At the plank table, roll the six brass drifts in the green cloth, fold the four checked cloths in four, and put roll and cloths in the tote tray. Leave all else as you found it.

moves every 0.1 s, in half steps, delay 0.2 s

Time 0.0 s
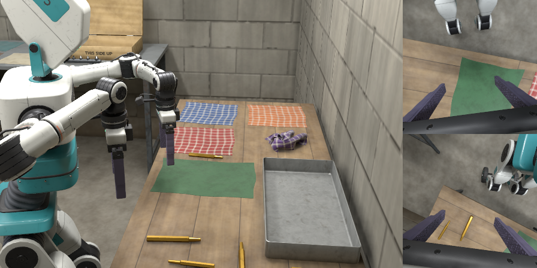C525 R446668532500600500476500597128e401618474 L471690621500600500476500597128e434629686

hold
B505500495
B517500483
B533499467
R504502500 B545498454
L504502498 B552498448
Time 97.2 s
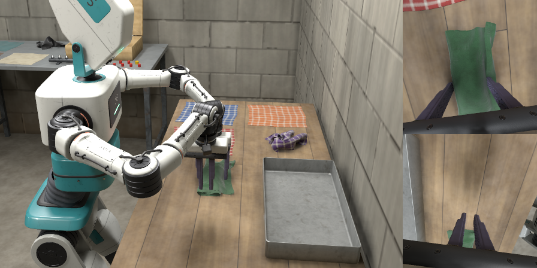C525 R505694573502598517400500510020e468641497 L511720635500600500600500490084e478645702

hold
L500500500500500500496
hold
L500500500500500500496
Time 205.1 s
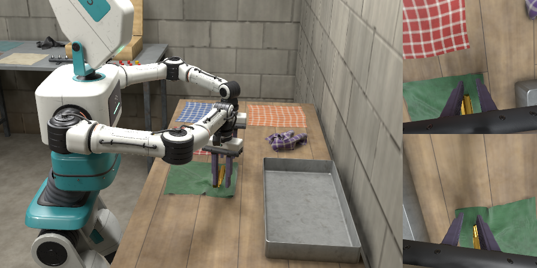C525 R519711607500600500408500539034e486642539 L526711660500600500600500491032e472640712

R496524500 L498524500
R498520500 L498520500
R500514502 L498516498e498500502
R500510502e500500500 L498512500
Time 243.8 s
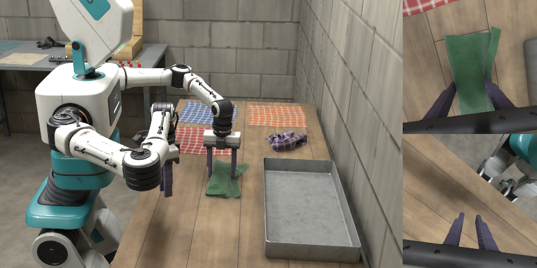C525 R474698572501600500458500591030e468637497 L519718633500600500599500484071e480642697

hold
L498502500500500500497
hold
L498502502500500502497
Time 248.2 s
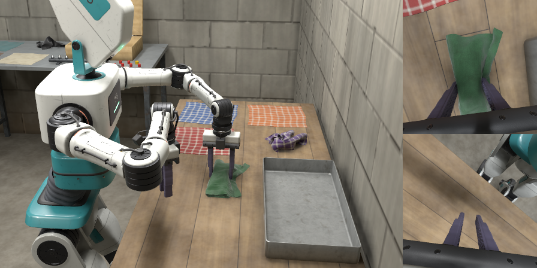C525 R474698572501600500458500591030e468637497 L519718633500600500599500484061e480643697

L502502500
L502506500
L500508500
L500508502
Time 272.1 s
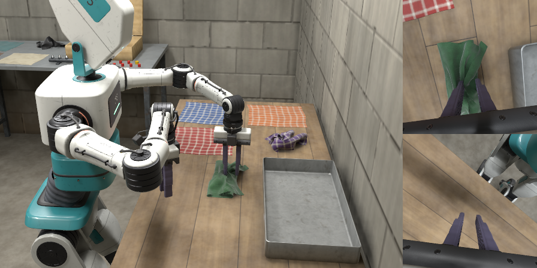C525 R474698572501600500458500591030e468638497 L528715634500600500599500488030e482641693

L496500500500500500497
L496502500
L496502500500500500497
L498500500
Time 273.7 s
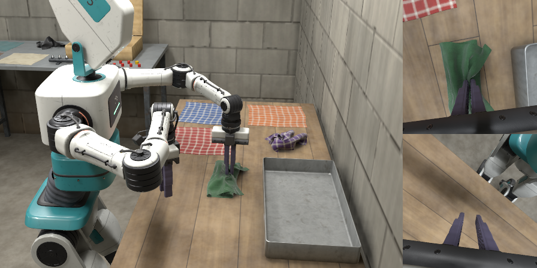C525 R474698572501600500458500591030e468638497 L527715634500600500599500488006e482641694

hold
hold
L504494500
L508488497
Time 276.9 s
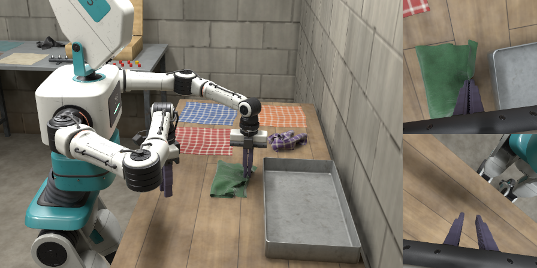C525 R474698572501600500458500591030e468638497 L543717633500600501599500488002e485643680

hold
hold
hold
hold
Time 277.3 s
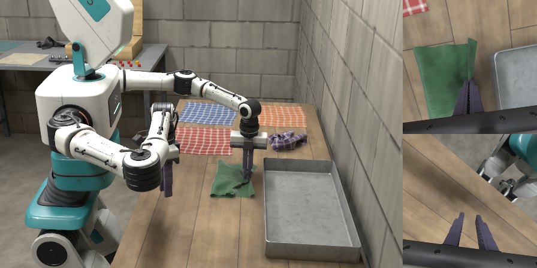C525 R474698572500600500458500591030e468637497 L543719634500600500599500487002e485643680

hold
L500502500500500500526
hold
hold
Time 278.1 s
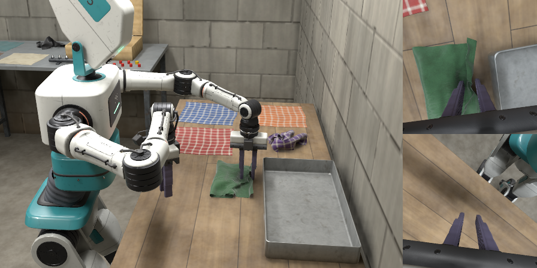C525 R474698572501600500458500591030e468637497 L543719634500600501599500488028e485643680

hold
hold
hold
R511500509500506500506 L502490500
R522500520500510500500 L502482500
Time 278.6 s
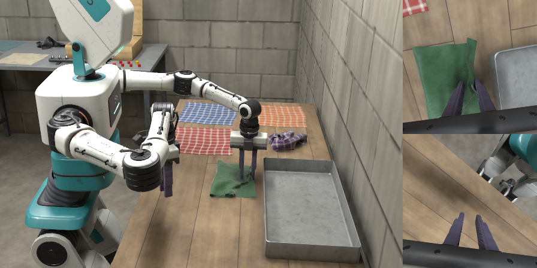C525 R474698572501600500458500591030e468637497 L543719634500600501599500488028e485643680

R534500530500514500500 L502474500
R544500535500518500500 L502466502
R553502540500520500500 L497462508498500500500
R559504543500522500500 L492464515
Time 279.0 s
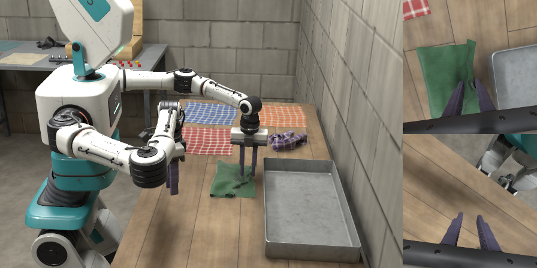C525 R480698576500600500466500594036e471637501 L543715634500600500599500488028e485642680

R566506545500522500500 L488466519496502500500
R567508543502522498500 L482472522494502501500
R567510541502522498500 L481476524492502501500
R567510539500522498500e519498546 L479476527492502503500
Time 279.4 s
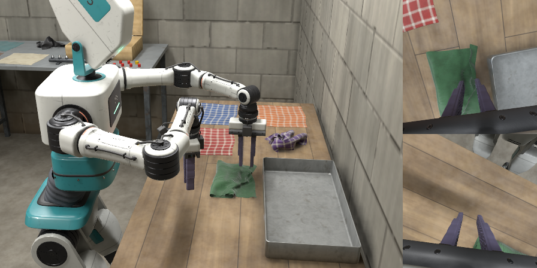C525 R493699586499600499482500598036e478638512 L541707637500600498599499487028e484638686

R567512539500522498500e518498548 L477476529494500503500
R565514539502522498500e516504549 L475480529494500501500
R561518537502520500500e514504549 L472482533492502501500
R554520532500516498500e512510549 L468486536490500501500
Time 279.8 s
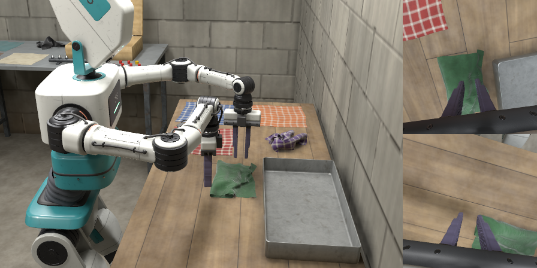C525 R508702594500600499499501600036e482638523 L536702643500600493599499486028e481636696

R543520527500512498500e506510538 L469488532490500501500
R533520522502510498500 L473494527492500503500
R528518517502508498500 L478498521494500503500
R522516514500506498500 L482500516494500503500
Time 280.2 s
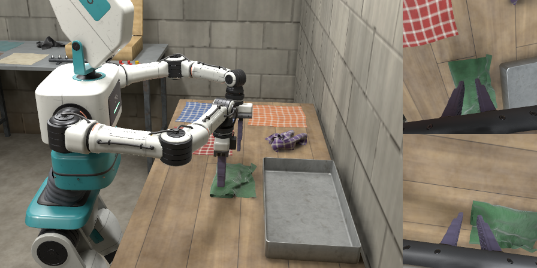C525 R519706601499600500511500599036e485640533 L530699650499599486599499486028e475636708

R511508509 L491498509
hold
R502500500 L500500500
hold
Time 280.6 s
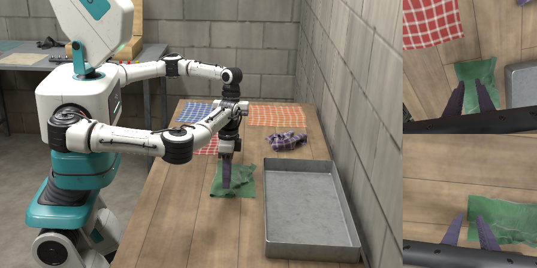C525 R523709604500600499514500599036e486641538 L527698653498598483599499486028e471637714

R500502502502500500503
R502512504504500500500
R507524505506500499500
R507530507506500501500
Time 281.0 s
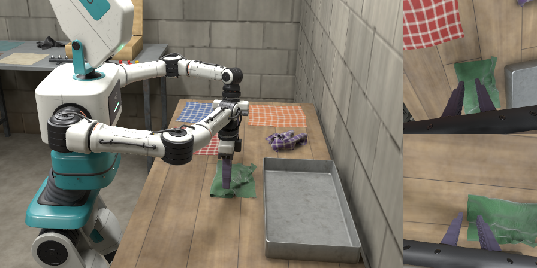C525 R523709604500600500514500599036e486642538 L527698654498598483599499486028e471637714

R505530507506500501500
R503528506504500500500
R502526502
R500520502
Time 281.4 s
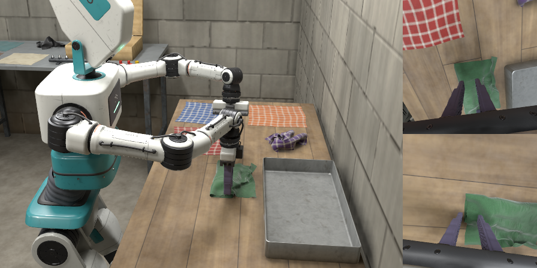C525 R524716605500600505514495599039e485645538 L527698653498599483599499486028e471637714

R500516502
hold
hold
hold
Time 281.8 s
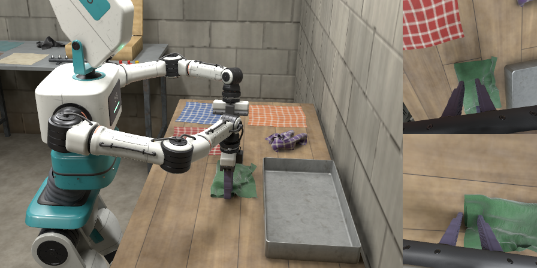C525 R524720605500600505514495599039e485648538 L527698653498599483599499486028e471637714

hold
R500500504500500500489
R501502510
hold
R500500502
hold
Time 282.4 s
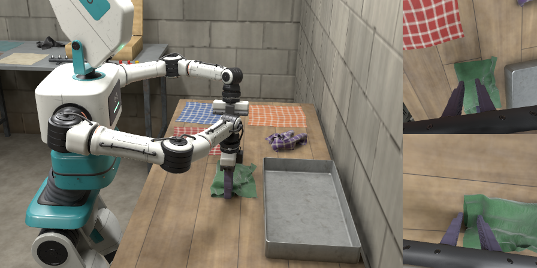C525 R525720606500600505514495599037e485648539 L527698653498599483599499486028e471637714

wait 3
R501500506500500500490
R501500510
R501500508
hold
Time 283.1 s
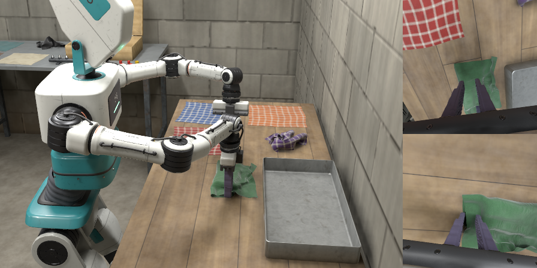C525 R525720607500600505514495599028e485648540 L527698653498599483599499486028e471637714

R500500500500500500497
hold
hold
hold
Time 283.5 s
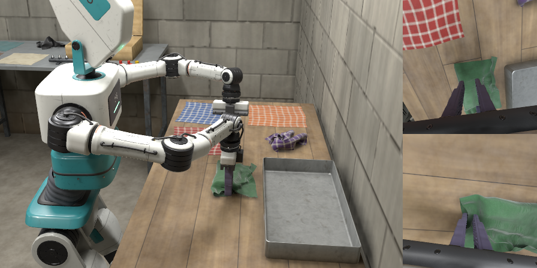C525 R525720608500600505514495599015e485648541 L527698653498599483599499486028e471637714

R500502504500500500492
R501502508500500500492
R501502508
R501502508500500500495
hold
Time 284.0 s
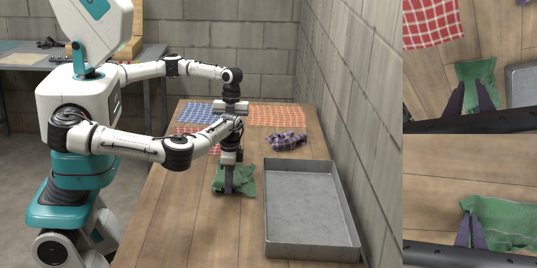C525 R525720609500600505514495599006e485648542 L527698653498599483599499486028e471637714

hold
hold
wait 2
R500496500506500499500
R498490500512500499500
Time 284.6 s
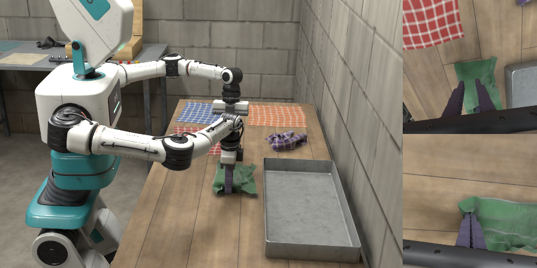C525 R525720610500600505514495599002e485648543 L527698653498599483599499486028e471637714

R496488500514500498500e498496464
R494486501514500498500
R494486501514500498500
R494486501514500500500
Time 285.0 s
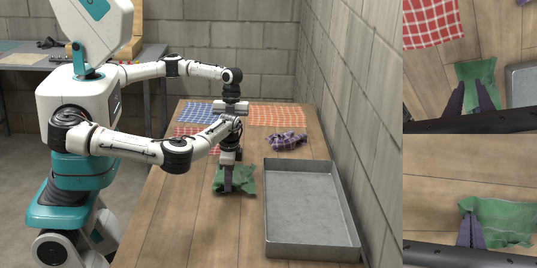C525 R524718610502599513514487598002e485648537 L527699653498599483599500486028e471637714

R496486500514500500500
R496484500514500498500
R496486500514500498500
R496488500512500499500
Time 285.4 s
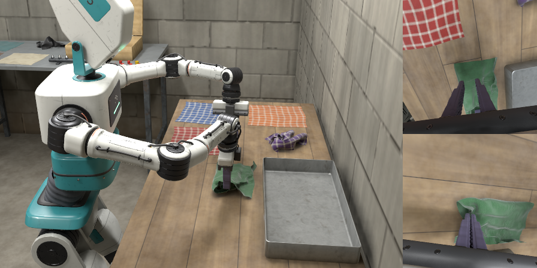C525 R523714610502597524514476596002e484649530 L527698653498598483599499486028e471637714

R498492500
R498496500502500500500
hold
hold
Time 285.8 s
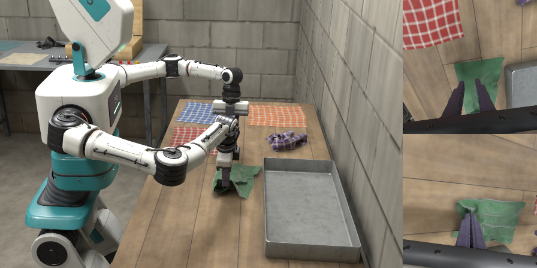C525 R522712610503595530514470594002e482650525 L527698653498599483599499486028e471637714

hold
hold
R498496500506500499500
R496490502510500499500
R496486500510500499500
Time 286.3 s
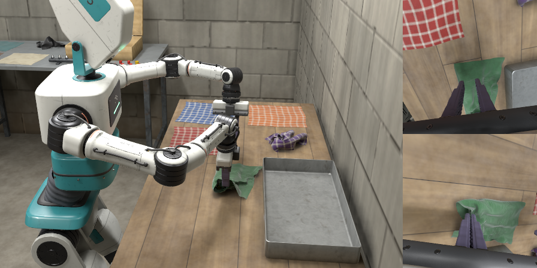C525 R522712610503595531514469594002e482650525 L527698653498599483599500486028e471637714

R496484500510500501500
R494484501512500501500
R494486503512500499500
R494486503512500499500
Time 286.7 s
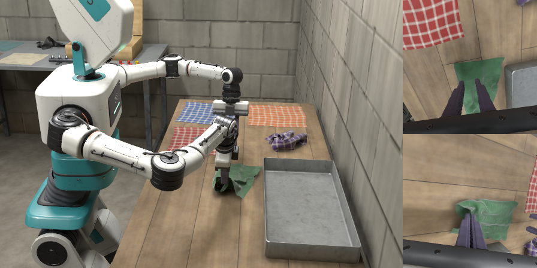C525 R522709610504593537514462592002e480651521 L527698653498598483599499486028e471637714

R494484503512498499500
R494484501512500499500
R494486501510500499500
R498492500506500499500
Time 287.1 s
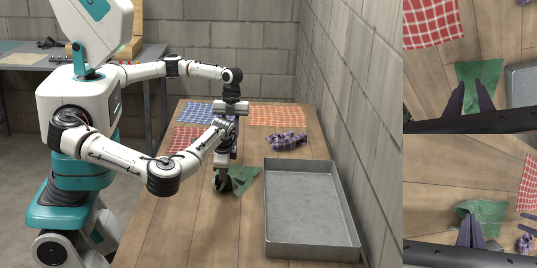C525 R520706611505588547513453587002e478653516 L527698653498598483599500486028e471637714

R500496500
R500496500
hold
hold
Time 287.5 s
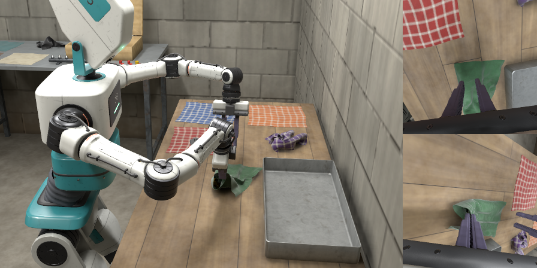C525 R519705611505587550513450586002e477653514 L527698653498598483599500486028e471637714

hold
hold
R498492500
R496488500502502500500
R496486500
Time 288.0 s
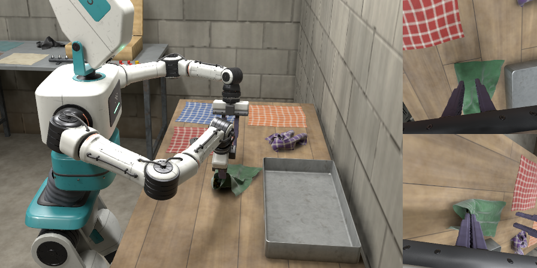C525 R519705611505587550513450586002e477653514 L527698653498599483599500486028e471637714

R496486500502502502500
R496484500
R494484501502500502500
R494484501504502502500
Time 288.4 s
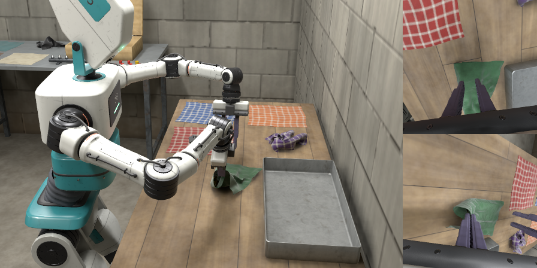C525 R519702612505586551515449585002e477653513 L527698653498599483599500486028e471637714

R496484500
R496484500
R496486500502500500500
R496488500
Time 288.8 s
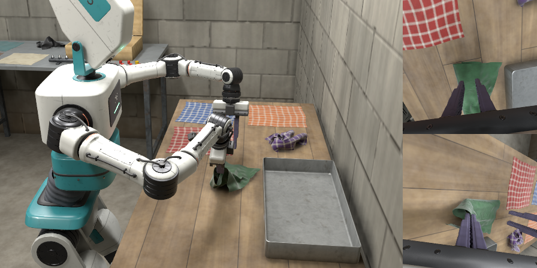C525 R518699612505585552516448584002e477652513 L527698653498599483599500486028e471637714

hold
hold
hold
hold
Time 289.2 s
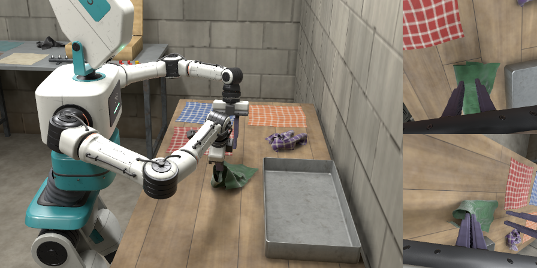C525 R517697612505585553516447584002e476652512 L527698653498599483599500486028e471637714

hold
hold
hold
hold
hold
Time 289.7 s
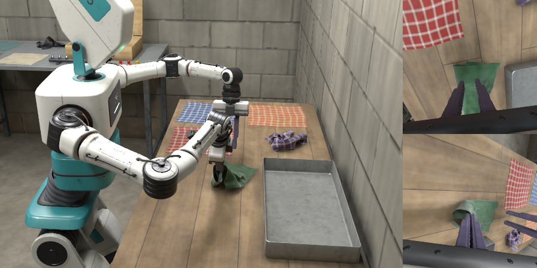C525 R517698612505585553516447584002e477652512 L527698653498599483599500486028e471637714

hold
R500494500502502500500
R500490502
R500488502502502502500
R498488502
R498488502
R500486502502502500500
